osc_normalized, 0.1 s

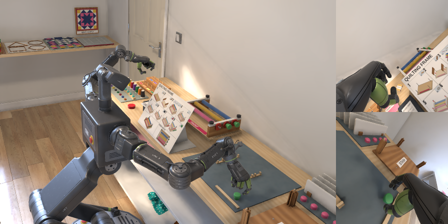R 474 -545 861, 0 0 -100, 25 -97 0, 49, tips 15 15 124, 24 78 125, 7 79 125, -10 40 66, -22 39 60. L 440 358 1136, 40 -12 -91, -88 24 -42, 16, tips 17 -26 107, 17 -69 108, 6 -44 74, -10 -40 66, -22 -39 60. Base. Camera -486 -1447 1857, 46 77 -44, 87 -49 6

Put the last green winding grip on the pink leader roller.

[-0.021, -0.010, -0.025, 0.000, 0.000, 0.000, -0.03, 0.000, 0.000, 0.000, 0.000, 0.000, 0.000, 0.000, 0.000, 0.000, 0.000, 0.000, 0.000, 0.000, 0.000, 0.000, 0.000, 0.000, 0.000, 0.000, 0.000, 0.000, 0.67, 0.000, 0.000, 0.000, 0.000, 0.000, 0.000, 0.000, 0.000, 0.000, 0.000, 0.000, 0.000, 0.000, 0.000, 0.000, 0.000, 0.000, 0.000]
